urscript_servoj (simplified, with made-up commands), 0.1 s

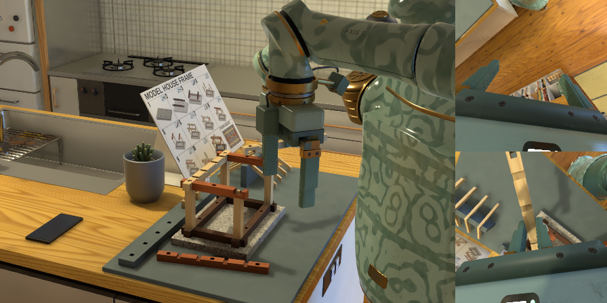R joints 69 134 -75 137 133 -108 33, 103 -503 204, -21 -3 -98, -10 100 -1, 17. L joints 136 29 -107 100 162 -109 101, 398 117 379, 0 0 -100, 0 100 0, 110. Torso joints 426. Base. Camera 771 871 732, -33 -88 -34, -94 35 1
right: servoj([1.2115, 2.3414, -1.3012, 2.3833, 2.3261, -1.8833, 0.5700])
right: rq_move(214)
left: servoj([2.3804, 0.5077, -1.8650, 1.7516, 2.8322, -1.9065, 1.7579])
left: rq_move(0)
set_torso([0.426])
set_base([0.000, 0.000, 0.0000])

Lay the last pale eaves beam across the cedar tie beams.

right: servoj([1.1409, 2.1738, -1.1518, 2.4555, 2.3599, -1.9223, 0.5956])
right: rq_move(255)
left: servoj([2.3800, 0.5082, -1.8648, 1.7507, 2.8329, -1.9069, 1.7571])
set_base([0.000, 0.000, 0.0004])
